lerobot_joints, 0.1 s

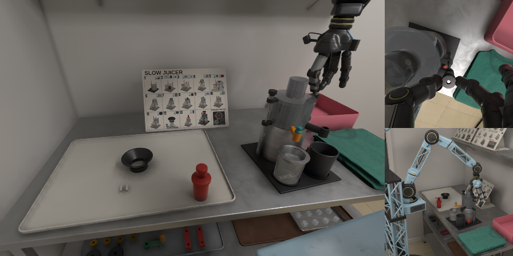R joints 20 22 -10 108 5 51 45, 595 -282 293, 0 0 -100, 23 -97 0, 20, tips 0 -23 175, 30 99 175, 0 20 178, -30 99 175. Torso joints 581. Camera 83 333 500, 83 -24 -51, -28 -96 1
{"j1.pos": 20.1, "j2.pos": 21.6, "j3.pos": -9.5, "j4.pos": 108.2, "j5.pos": 4.7, "j6.pos": 50.6, "j7.pos": 44.5, "grip.pos": 13, "thumb_x.pos": 0.0, "thumb_y.pos": -23.3, "thumb_z.pos": 175.4, "index_x.pos": 30.3, "index_y.pos": 98.7, "index_z.pos": 174.6, "middle_x.pos": 0.0, "middle_y.pos": 20.4, "middle_z.pos": 177.8, "ring_x.pos": -30.3, "ring_y.pos": 98.8, "ring_z.pos": 174.6, "t1.pos": 581.3}

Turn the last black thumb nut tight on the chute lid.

{"j1.pos": 17.3, "j2.pos": 21.8, "j3.pos": -13.0, "j4.pos": 108.2, "j5.pos": 6.4, "j6.pos": 50.7, "j7.pos": 66.2, "grip.pos": 4, "thumb_x.pos": 0.0, "thumb_y.pos": -11.0, "thumb_z.pos": 170.8, "index_x.pos": 30.3, "index_y.pos": 94.4, "index_z.pos": 176.2, "middle_x.pos": 0.0, "middle_y.pos": -0.2, "middle_z.pos": 169.9, "ring_x.pos": -30.3, "ring_y.pos": 95.5, "ring_z.pos": 176.0, "t1.pos": 581.7}
